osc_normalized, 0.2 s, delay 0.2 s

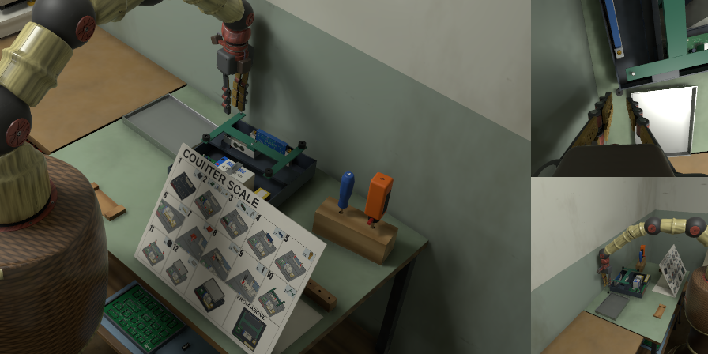R 781 -166 95, 0 -1 -100, -90 44 0, 28. Base. Camera -845 -790 1367, 72 22 -66, 36 -93 8

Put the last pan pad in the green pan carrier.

[-0.002, -0.001, -0.056, 0.000, 0.000, 0.000, 0.58, 0.000, 0.000, 0.000]
